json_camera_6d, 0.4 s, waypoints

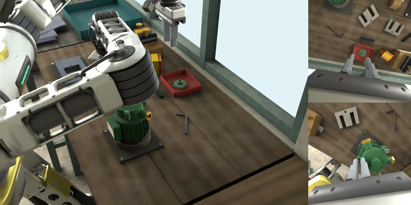R -109 -25 900, 3 80 60, 97 13 -22, 9. L 52 -201 1025, 3 80 60, -43 -53 73, 34. Base. Camera 679, -3 -80 -60
{"right": {"position": [-0.109, -0.025, 0.900], "rotation": [0.249, -0.591, 0.767, 0.968, 0.128, -0.215], "gripper": 0.009}, "left": {"position": [0.052, -0.201, 1.025], "rotation": [-0.900, 0.286, -0.328, -0.434, -0.533, 0.726], "gripper": 0.034}, "base": [0.000, 0.000, 0.000]}

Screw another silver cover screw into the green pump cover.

{"right": {"position": [-0.109, -0.025, 0.901], "rotation": [0.934, -0.237, 0.269, 0.357, 0.558, -0.749], "gripper": 0.000}, "left": {"position": [0.052, -0.201, 1.026], "rotation": [-0.900, 0.286, -0.329, -0.435, -0.533, 0.726], "gripper": 0.034}, "base": [0.000, 0.000, 0.000]}
